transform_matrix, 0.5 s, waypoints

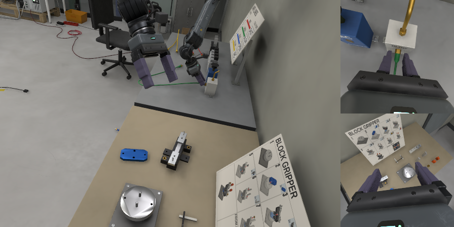R 414 -508 1240, 64 -31 -70, -26 -95 18, 94. L 388 194 883, 61 17 -78, 26 -97 -1, 31. Base. Camera 625 -1010 1556, -25 75 -62, 90 41 13
right matrix: 0.725 -0.261 0.638 0.414 -0.067 -0.948 -0.311 -0.508 0.686 0.183 -0.704 1.240; gripper: 0.094
left matrix: 0.750 0.258 0.609 0.388 0.197 -0.966 0.167 0.194 0.631 -0.006 -0.775 0.883; gripper: 0.031
base: 0.000 0.000 0.000

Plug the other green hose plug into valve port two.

left matrix: 0.735 0.361 0.574 0.326 0.281 -0.933 0.226 0.211 0.617 -0.005 -0.787 0.930; gripper: 0.034
